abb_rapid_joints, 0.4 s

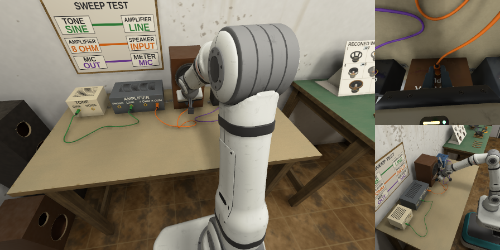R joints 0 14 112 -23 20 24, 644 -27 874, 58 -13 -81, 11 99 -8, 14. Torso joints 294. Base. Camera 5 131 1331, 71 -17 -68, -23 -97 0
MoveAbsJ [-0.2,14.1,112.1,-22.9,19.7,24.2], vmax, fine, tool0;
g_MoveTo 13.5;
Set_torso [294.2];
Set_base [0.0,0.0,0.0];

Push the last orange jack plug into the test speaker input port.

MoveAbsJ [-0.2,14.0,112.1,-22.8,19.8,24.1], vmax, fine, tool0;
g_MoveTo 29.5;
Set_base [-0.2,0.0,0.0];
